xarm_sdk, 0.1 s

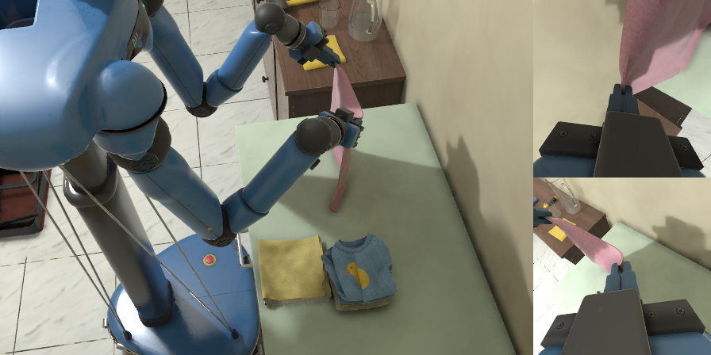R 530 -29 1160, 55 58 -60, 72 -69 0, 6. L 527 194 1161, 72 -1 -70, -70 0 -72, 4. Base. Camera 254 -877 2172, 4 58 -81, 99 -13 -5
right.set_servo_cartesian([530.0, -29.3, 1160.3, 179.9, -53.3, 46.5])
right.set_gripper_position(52)
left.set_servo_cartesian([526.9, 194.2, 1161.4, -134.1, -0.1, -90.4])
left.set_gripper_position(37)
base.move(0.0, 0.0, 0.0)

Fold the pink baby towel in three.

right.set_servo_cartesian([505.3, -28.9, 1142.4, 180.0, -50.4, 45.4])
right.set_gripper_position(63)
left.set_servo_cartesian([502.6, 194.2, 1143.5, -137.1, -0.1, -90.3])
left.set_gripper_position(10)
base.move(-0.1, -0.1, 0.0)
